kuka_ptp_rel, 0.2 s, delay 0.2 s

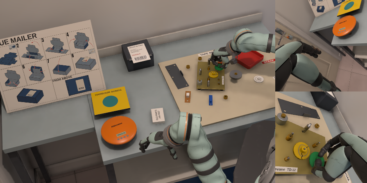R joints -14 51 6 108 53 -66 46, 360 -487 47, 0 0 -100, 96 -29 0, 2, tips 15 27 91, 16 47 92, 6 37 53. L joints 19 -6 -19 131 43 -146 73, 392 102 193, 0 0 -100, -100 0 0, 81, tips 13 10 103, 18 -89 104, 3 -89 105. Torso joints 329. Base. Camera 83 775 1222, 33 -62 -71, -92 -39 -8

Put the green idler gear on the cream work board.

R: PTP_REL {A1 -6.83, A2 1.37, A3 1.66, A4 5.11, A5 1.77, A6 4.01, A7 -5.04}
R: GRIP(0.0)
